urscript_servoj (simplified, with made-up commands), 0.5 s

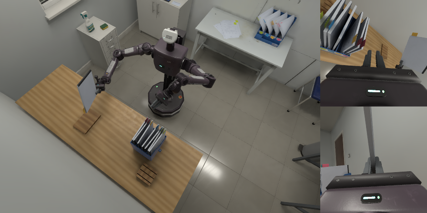R joints 62 60 -77 69 45 26 -83, 716 -363 1087, 73 45 51, 53 -85 -2, 9. L joints 125 46 -88 85 -64 10 -22, 650 144 1200, 69 -43 -58, 3 -78 62, 13. Torso joints 594. Base. Camera 1116 398 2256, -41 -18 -89, -46 89 3
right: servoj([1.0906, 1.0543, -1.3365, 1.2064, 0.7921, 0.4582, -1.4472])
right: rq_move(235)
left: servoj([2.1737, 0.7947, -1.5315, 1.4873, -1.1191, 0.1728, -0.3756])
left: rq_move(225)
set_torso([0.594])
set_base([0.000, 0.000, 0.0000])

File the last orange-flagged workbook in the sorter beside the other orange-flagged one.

right: servoj([0.9929, 1.0912, -1.2418, 1.4908, 0.7857, 0.5527, -0.7441])
right: rq_move(255)
left: servoj([2.0729, 1.0713, -1.3978, 1.9759, -0.8240, -0.0270, 0.0250])
set_base([0.000, 0.000, -0.0002])
